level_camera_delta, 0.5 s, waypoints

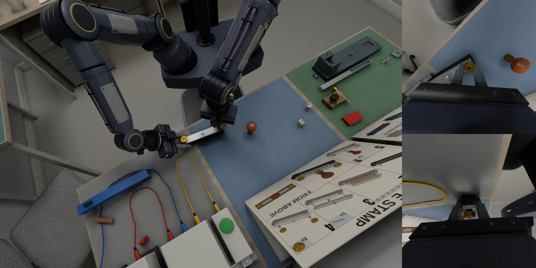R -139 686 258, 61 76 22, -35 0 94, 32. L -9 648 304, 0 100 -1, 96 0 -28, 24. Camera 705, -11 92 38, 99 12 0

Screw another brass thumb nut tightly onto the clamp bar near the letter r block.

R500500500500500500490 L500501502501629499487
